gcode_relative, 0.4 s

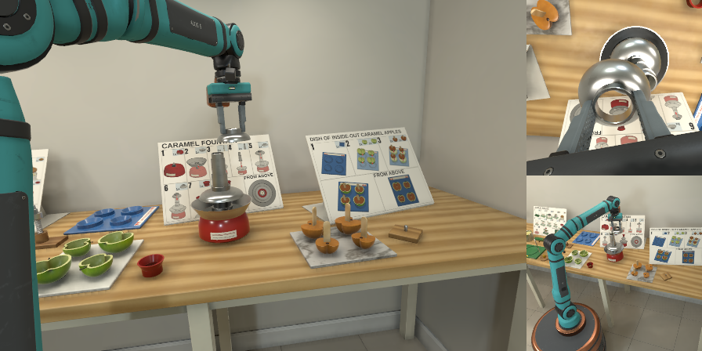R 685 81 308, 0 -1 -100, -77 64 -1, 47. Base. Camera 34 -339 337, 87 44 -21, 44 -89 -6

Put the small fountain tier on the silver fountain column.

G91 G1 X-23.6 Y25.8 Z-28.5 A0.0 B0.0 C0.0 S37.3
